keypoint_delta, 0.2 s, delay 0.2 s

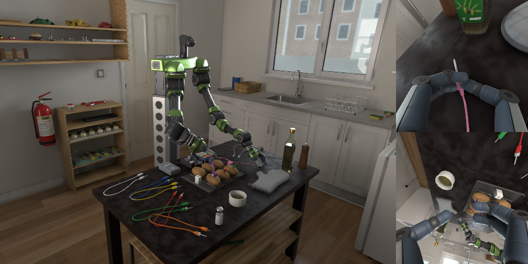R 57 557 1184, 43 85 29, -84 26 48, 34, tips 0 -26 129, 12 25 131, -12 25 131. L 480 780 1646, 75 66 2, -28 35 -89, 0, tips 0 6 126, 12 0 126, -12 -13 131. Base. Camera 1549, 1 32 95, 100 -2 0

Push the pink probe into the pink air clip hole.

R500500500496501502504499498t500501500i500501500m500501500 L481447494492508499492509499t500493496i500501499m500516491 B500500500
